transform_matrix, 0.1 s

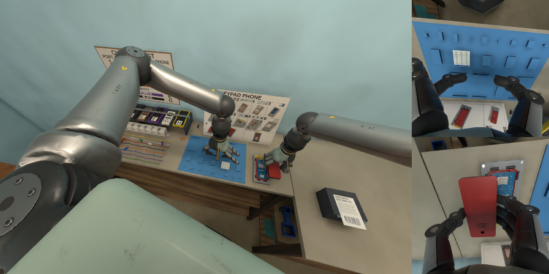R 577 -120 59, 0 0 -100, -24 97 0, 50, tips 0 -34 144, 23 33 146, 0 33 146, -23 34 146. L 486 156 88, 0 1 -100, -25 97 1, 45, tips 0 32 129, 23 -102 130, 0 -31 131, -23 -102 130. Base. Head 27 50. Camera 129 42 688, 57 28 -77, 45 -89 0
right matrix: -0.970 -0.244 0.001 0.577 -0.244 0.970 0.005 -0.120 -0.002 0.004 -1.000 0.059; gripper: 0.050; thumb: 0.000 -0.034 0.144; index: 0.023 0.033 0.146; middle: 0.000 0.033 0.146; ring: -0.023 0.034 0.146
left matrix: -0.968 -0.252 -0.004 0.486 -0.252 0.968 0.007 0.156 0.002 0.007 -1.000 0.088; gripper: 0.045; thumb: 0.000 0.032 0.129; index: 0.023 -0.102 0.130; middle: 0.000 -0.031 0.131; ring: -0.023 -0.102 0.130
base: 0.000 0.000 0.000
head: 0.466 0.873

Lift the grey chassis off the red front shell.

right matrix: -0.970 -0.243 0.000 0.596 -0.243 0.970 0.006 -0.162 -0.002 0.006 -1.000 0.060; gripper: 0.035; thumb: 0.000 -0.002 0.133; index: 0.023 0.015 0.142; middle: 0.000 0.015 0.142; ring: -0.023 0.015 0.142
left matrix: -0.968 -0.249 -0.003 0.502 -0.249 0.968 0.005 0.109 0.002 0.006 -1.000 0.073; gripper: 0.046; thumb: 0.000 0.033 0.129; index: 0.023 -0.103 0.129; middle: 0.000 -0.031 0.130; ring: -0.023 -0.103 0.129
head: 0.465 0.872
